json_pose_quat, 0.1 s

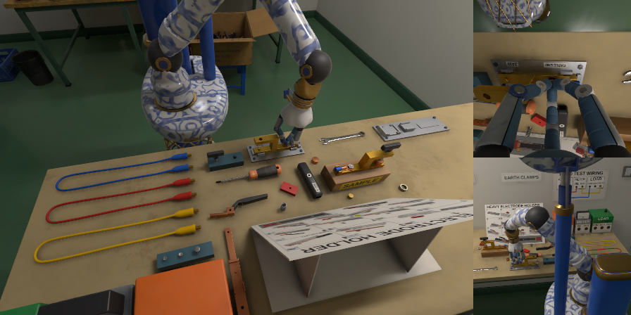R 361 341 46, 0 -9 -100, 50 86 -8, 2, tips 0 -10 147, 8 4 147, -8 4 146. Base. Camera 812 67 583, -61 14 -78, 22 98 1
{"arm": {"position": [0.361, 0.341, 0.046], "rotation": [0.012, 0.260, 0.965, -0.043], "gripper": 0.002, "thumb": [0.000, -0.010, 0.147], "index": [0.008, 0.004, 0.147], "middle": [-0.008, 0.004, 0.146]}, "base": [0.000, 0.000, 0.000]}

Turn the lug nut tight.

{"arm": {"position": [0.361, 0.340, 0.038], "rotation": [0.016, 0.396, 0.918, -0.030], "gripper": 0.003, "thumb": [0.000, -0.009, 0.147], "index": [0.009, 0.004, 0.147]}}
